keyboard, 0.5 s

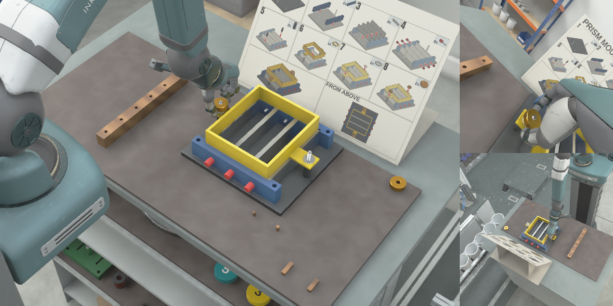R -19 998 1033, 0 100 -1, 58 1 82, 21, tips 15 22 124, 16 71 125, 6 45 69. Base. Camera 1079, 0 74 67, 100 0 0

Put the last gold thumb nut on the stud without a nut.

> d3 r15 s1 z7 thumb -1 -5 1 index 0 5 0 middle 0 -1 6
